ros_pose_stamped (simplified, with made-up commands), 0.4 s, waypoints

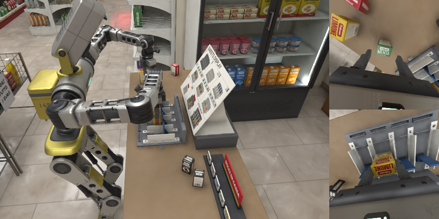R 403 -9 111, 0 0 -100, -1 100 0, 56. L 378 345 123, 0 0 -100, 51 -86 0, 70. Base. Camera 368 -940 844, 6 79 -61, 100 -9 -1
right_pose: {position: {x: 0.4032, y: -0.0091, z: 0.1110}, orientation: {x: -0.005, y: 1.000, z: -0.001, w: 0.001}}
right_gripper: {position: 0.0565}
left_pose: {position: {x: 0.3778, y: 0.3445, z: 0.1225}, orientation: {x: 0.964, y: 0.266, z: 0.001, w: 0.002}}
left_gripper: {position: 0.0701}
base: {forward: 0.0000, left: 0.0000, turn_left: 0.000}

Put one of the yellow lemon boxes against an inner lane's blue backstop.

right_pose: {position: {x: 0.4052, y: -0.0093, z: 0.1070}, orientation: {x: -0.002, y: 1.000, z: 0.000, w: 0.002}}
right_gripper: {position: 0.0501}
left_pose: {position: {x: 0.3775, y: 0.3442, z: 0.1218}, orientation: {x: 0.964, y: 0.266, z: 0.001, w: 0.002}}
base: {forward: -0.0004, left: 0.0000, turn_left: 0.000}
